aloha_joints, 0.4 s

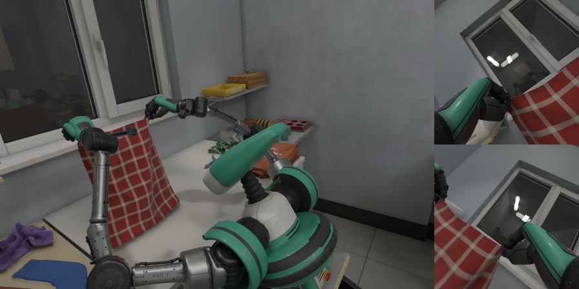R joints 150 28 -69 91 53 -60 53, 646 20 1204, 75 31 -59, 54 23 81, 0, tips 12 44 124, 21 50 126, 5 52 126, -13 47 122, -28 49 110. L joints 134 59 -46 96 62 -64 26, 649 288 1204, 81 -10 -58, -57 9 -81, 0, tips 16 -51 120, 22 -57 126, 4 -51 123, -13 -50 122, -27 -52 110. Torso joints 23. Base. Camera -220 649 1442, 60 -72 -35, -79 -61 -9
[2.341, 1.026, -0.807, 1.676, 1.074, -1.122, 0.458, 0.00, 0.016, -0.051, 0.120, 0.022, -0.057, 0.126, 0.004, -0.051, 0.123, -0.013, -0.050, 0.122, -0.027, -0.052, 0.110, 2.615, 0.496, -1.198, 1.582, 0.924, -1.053, 0.919, 0.00, 0.012, 0.044, 0.124, 0.021, 0.050, 0.126, 0.005, 0.052, 0.126, -0.013, 0.047, 0.122, -0.028, 0.049, 0.110, 0.023, 0.000, 0.000, 0.000]

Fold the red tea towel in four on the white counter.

[2.313, 0.977, -0.873, 1.579, 1.072, -1.078, 0.417, 0.00, 0.018, -0.066, 0.112, 0.020, -0.040, 0.118, 0.004, -0.048, 0.121, -0.013, -0.050, 0.122, -0.027, -0.052, 0.110, 2.576, 0.457, -1.260, 1.489, 0.914, -1.010, 0.899, 0.00, 0.019, 0.074, 0.109, 0.019, 0.033, 0.118, 0.005, 0.042, 0.121, -0.013, 0.047, 0.122, -0.027, 0.049, 0.110, 0.024, 0.000, 0.000, 0.000]
